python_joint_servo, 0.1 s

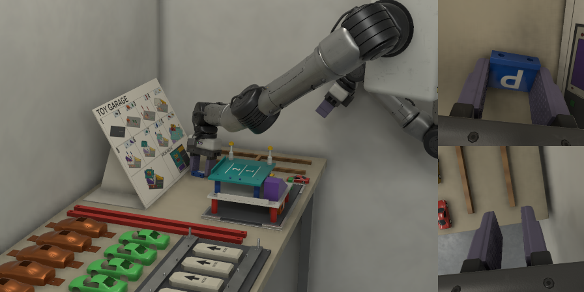R joints -6 11 -6 138 15 -95 -3, 387 -200 182, 54 19 -82, 34 -94 0, 23. L joints 50 5 -57 42 35 -84 128, 612 125 16, -2 18 -98, 99 10 0, 44. Torso joints 503. Base. Camera -621 1586 724, 59 -74 -31, -78 -63 2
right.servo_j([-0.108, 0.186, -0.112, 2.402, 0.262, -1.651, -0.057])
right.gripper.move(0.023)
left.servo_j([0.868, 0.079, -0.992, 0.739, 0.612, -1.458, 2.241])
left.gripper.move(0.044)
torso.move(0.503)
base.move(0.000, 0.000, 0.000)

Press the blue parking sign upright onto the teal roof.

left.servo_j([0.868, 0.079, -0.992, 0.742, 0.611, -1.459, 2.242])
left.gripper.move(0.034)
